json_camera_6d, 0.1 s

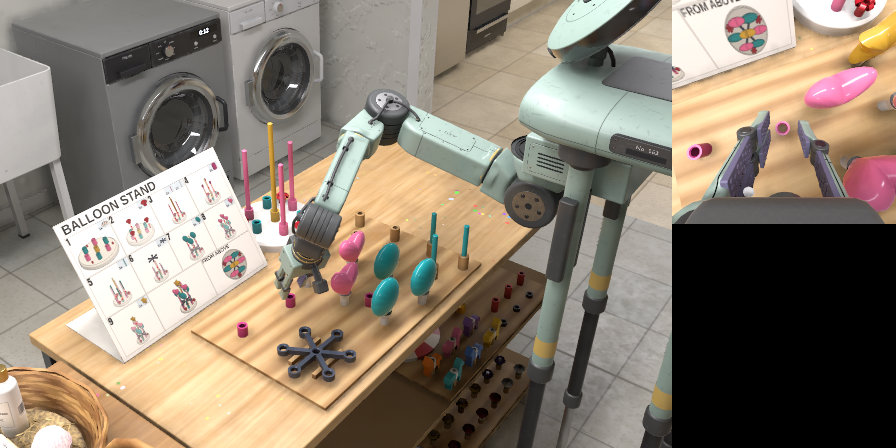R -92 125 1646, -25 50 83, 86 -27 42, 36. Base. Camera 1068, -1 -84 -54
{"arm": {"position": [-0.092, 0.125, 1.646], "rotation": [-0.437, -0.824, 0.361, 0.865, -0.275, 0.420], "gripper": 0.036}, "base": [0.000, 0.000, 0.000]}

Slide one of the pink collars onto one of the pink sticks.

{"arm": {"position": [-0.094, 0.139, 1.654], "rotation": [-0.438, -0.823, 0.361, 0.865, -0.275, 0.420], "gripper": 0.036}, "base": [0.000, 0.000, 0.000]}
